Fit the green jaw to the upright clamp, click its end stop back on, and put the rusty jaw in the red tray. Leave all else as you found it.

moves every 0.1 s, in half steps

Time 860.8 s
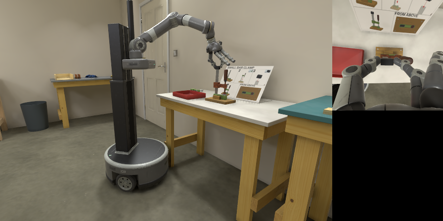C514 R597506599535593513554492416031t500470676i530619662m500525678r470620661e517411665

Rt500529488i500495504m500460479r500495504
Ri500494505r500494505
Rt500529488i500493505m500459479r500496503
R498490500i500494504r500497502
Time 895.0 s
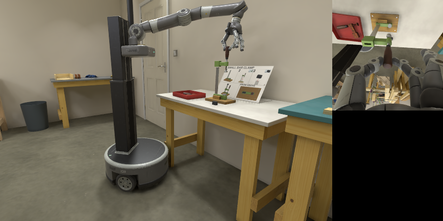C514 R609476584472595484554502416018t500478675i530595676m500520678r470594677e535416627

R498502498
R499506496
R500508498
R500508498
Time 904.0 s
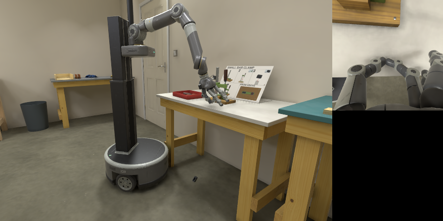C514 R577566554534593512552492415000t500484674i530616664m500505674r470616664e523418589

R500496500t500498503m500507507
Rt500502501m500500502
R500500500t500504501m500497501
Rt500504500m500496500
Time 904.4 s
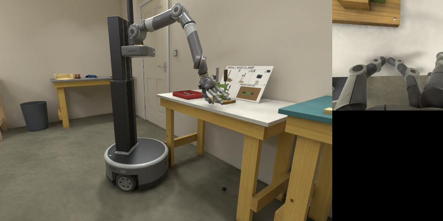C514 R577566554534593512552492415001t500484676i530624657m500509678r470624657e523418589

Rt500504500
Rt500505500
Rt500505500
Rt500503499m500494498
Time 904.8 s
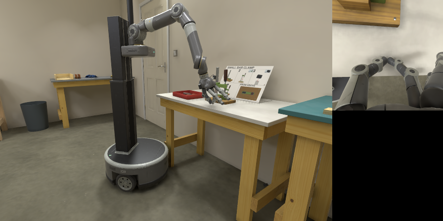C514 R577566554534593512552492415000t500488676i530624657m500508679r470624657e523418589

Rt500507497i500493505m500487495r500493506
Rt500503498i500493506m500494497
Ri500493506m500495498r500492506
Rt500502499i500495504r500492506
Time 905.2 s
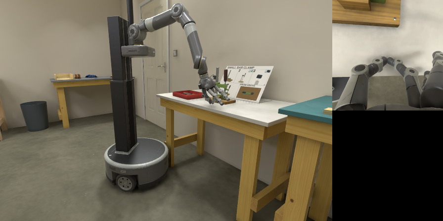C514 R577566554534593512552492415000t500488676i530617663m500507678r470616663e523418589

Ri500493505r500493505
Ri500493505m500496498r500495504
R495490497t500500499i500496503m500498498r500498502
R486472492t500490500i500504497m500510500r500505497
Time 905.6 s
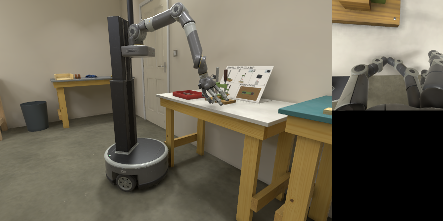C514 R576565554534593512553492415000t500487676i530611668m500508678r470612667e523417589

R469454483t500479500i500511491m500524500r500511492
R442444472t500474500i500513490m500529500r500512491
R418452462t500480500i500509493m500522500r500508493
R401474457t500489500r500504496
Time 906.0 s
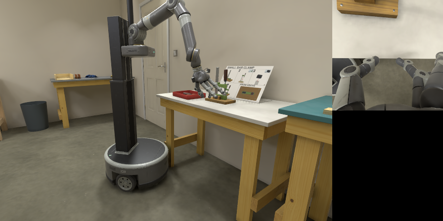C514 R562554547535593512552491415048t500463676i530624658m500535678r470622659e516406585

R390492455t500496500m500503500r500503497
R388498453r500504496
R388500453e451490454
R388502453
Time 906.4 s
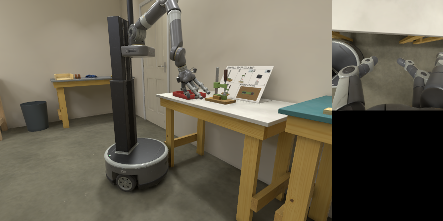C514 R537554537535593512552491415052t500461676i530624657m500537678r470622660e504401574

R395502458
R406500462
R423500469
R445500477
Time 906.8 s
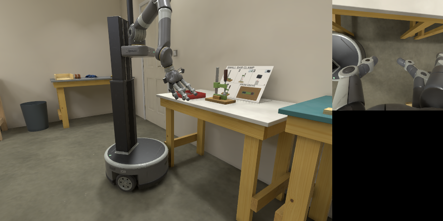C514 R520554530535593512552492415052t500461676i530624657m500537678r470622660e494401566

R467500486
R487500494
R498500500
hold
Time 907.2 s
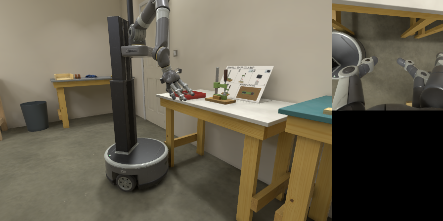C514 R515554528534593512553492415052t500461676i530624657m500537678r470622660e491401564

hold
E495500
E480500
E455499
E426499
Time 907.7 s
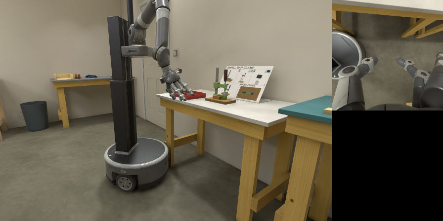C514 R515554528534593512552492415052t500461676i530624657m500537678r470622660e491401564

E397498
E372498
E353498
E340498
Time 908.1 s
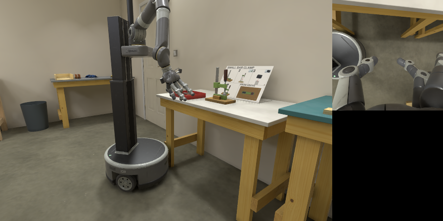C514 R515554528534593512552492415052t500461676i530624657m500537678r470622660e491401564

E335498
E336498
E345498
E360498
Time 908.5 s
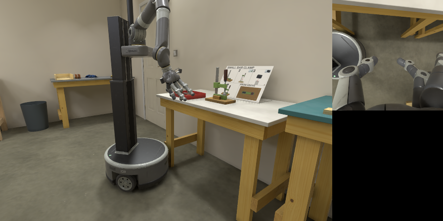C514 R515554528534593512552492415052t500461676i530624657m500537678r470622660e491401564

E381498
E407499
E438499
hold
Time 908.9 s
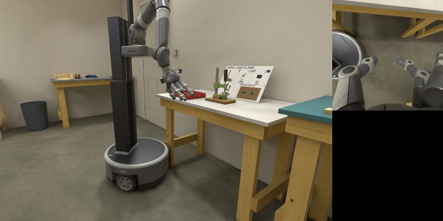C514 R515554528534593512552492415052t500461676i530624657m500537678r470622660e491401564

hold
hold
hold
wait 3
E505500
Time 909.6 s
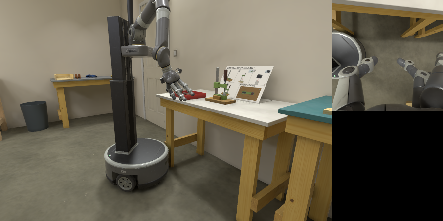C514 R515554528534593512552492415052t500461676i530624657m500537678r470622660e491401564

E521501
E546501
E575502
E604502
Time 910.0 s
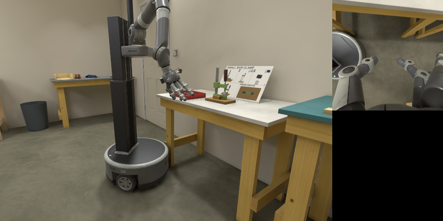C514 R515554528534593512552492415052t500461676i530624657m500537678r470622660e491401564

E629502
E648503
E660503
E664503
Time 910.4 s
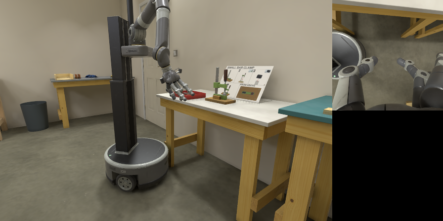C514 R515554528534593512552492415052t500461676i530624657m500537678r470622660e491401564

E661503
E651503
E634503
E610502
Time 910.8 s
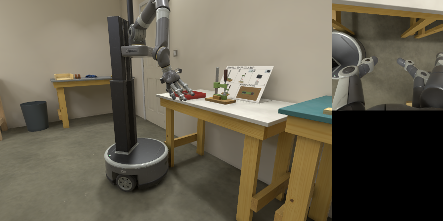C514 R515554528534593512552492415052t500461676i530624657m500537678r470622660e491401564

E582502
E550501
hold
hold
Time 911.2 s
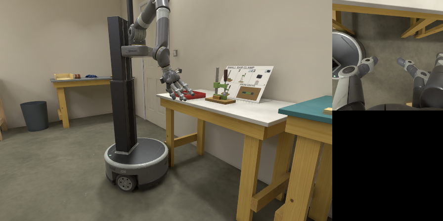C514 R515554528534593512552492415052t500461676i530624657m500537678r470622660e491401564

hold
hold
hold
hold
R497520497508500490500
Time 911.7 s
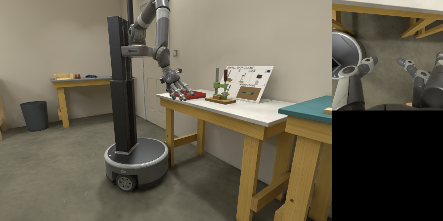C514 R516554528535593513553492415052t500461676i530624657m500537678r470622660e491401564

R495542495516498480500
R490562492524496473500
R490572492529496466500
R490576494528498464500
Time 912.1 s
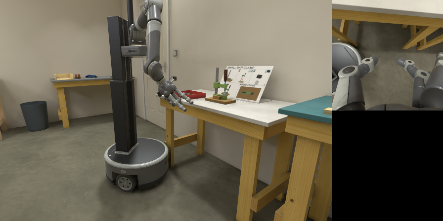C514 R514568527553579531554497416052t500461676i530624657m500537678r470622660e480420550

R490572492527498467500e405638447
R490564494525498469500
R490552494520500474500
R493540498514500480500
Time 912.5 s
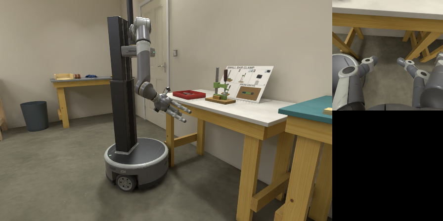C514 R513580526567560544555500417052t500461676i530624657m500537678r470622660e463449543

R498520500
R498506500501502498500
hold
hold
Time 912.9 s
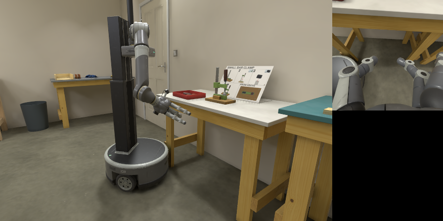C514 R513582526568558545555500416052t500461676i530624657m500537678r470622660e460455543

Rt500484500i500492506m500490501r500500501
Rt500474500i500485511m500484497r500492507
Rt500489502i500485511m500484496r500490508
Rt500496502i500484510m500484495r500485511
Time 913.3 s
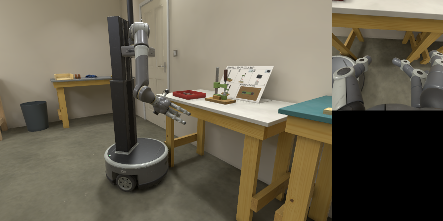C514 R513582526568558545555500416056t500444677i530612666m500523676r470616665e460455543

Rt500499503i500484509m500485494r500484510
Rt500497502i500484509m500485493r500484510
Rt500495502i500483508m500485493r500483509
Rt500493501i500483507m500486492r500483508
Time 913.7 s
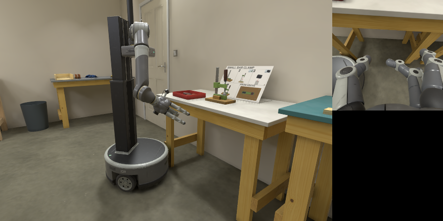C514 R513582526568558545555500416038t500442680i530591678m500503668r470595678e460455543

Rt500493501i500483506m500487492r500483507
Rt500493501i500482505m500487491r500482506
Rt500493501i500482504m500488491r500482505
Rt500493500i500482503m500488490r500482505
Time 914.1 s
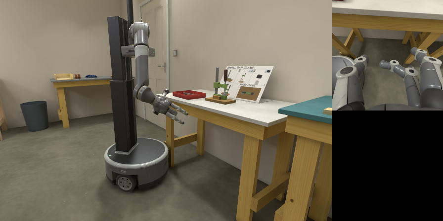C514 R513582526568558545555500416031t500433681i530569684m500488657r470573685e460455543

Rt500492500i500482502m500489490r500482504
R499500502500498500500t500492499i500482502m500489489r500482503
R497504505500496502500t500492499i500482501m500492490r500482502
R492508510499494504500t500492499i500482500m500495492r500482501
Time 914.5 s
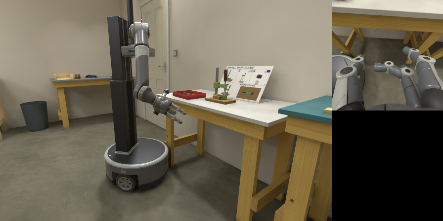C514 R512582527567558546556501417028t500425680i530548686m500476644r470552689e461455543

R487512514496492507500t500493499i500482499m500497493r500482500
R481516517495488512500t500493499i500482498m500498494r500482499
R476518520495484514500t500493498i500482497m500499494r500482498
R470520522494482516500t500493498i500483496m500499494r500482498
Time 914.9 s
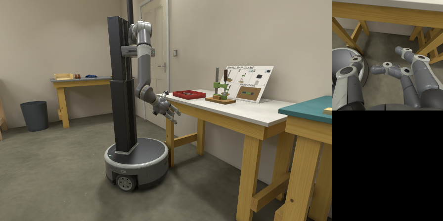C514 R507586531557566550564503423034t500416679i530526684m500474637r470530688e464454543

R463522524493480520500t500493498i500483496m500500495r500482497
R459520525491476521500t500494499i500483495m500500495r500482496
R452522522489472523500t500494498i500484494m500500495r500483495
R447520517490470525500t500493498i500484493m500500495r500483494e536482512
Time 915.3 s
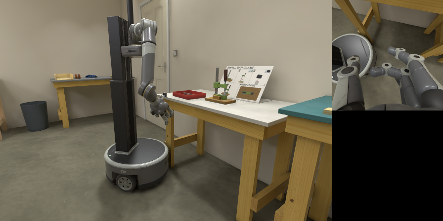C514 R497591536535577553576509436041t500409677i530506678m500474630r470508684e472451545

R442516514488468528500t500495498i500485493m500500495r500486494e538478513
R438510509486466528500t500497499i500485492m500500495r500489495
R437506503484466529500t500501500i500485491m500500495r500493495
R439502496482464529500i500489492m500501495r500494496e555480522
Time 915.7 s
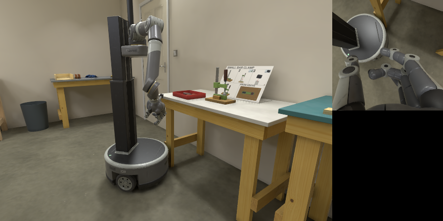C514 R482594537506587549587520455045t500405675i530488668m500474624r470495677e481446548

R442496490482462529500i500493493m500501495r500495496
R444488483482462529500t500499500i500495495m500501496r500495496e561478532
R453482475480460528500t500498499i500496495r500496496e560474533
R459476469478460526500i500497495r500496496
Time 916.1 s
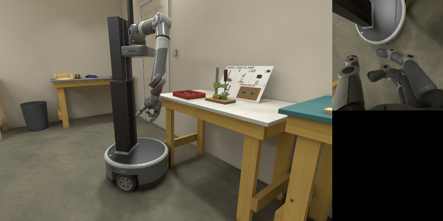C514 R470591533476591533592533478047t500405675i530481661m500475619r470489672e492441554

R468470461475460525500t500501500i500497495r500497496
R477464456475458523500t500500499i500498495r500497496e563474548
R488456451476456520500t500499500i500498495r500497496e557472548
R499450447476454518500i500498495r500497496e561476555
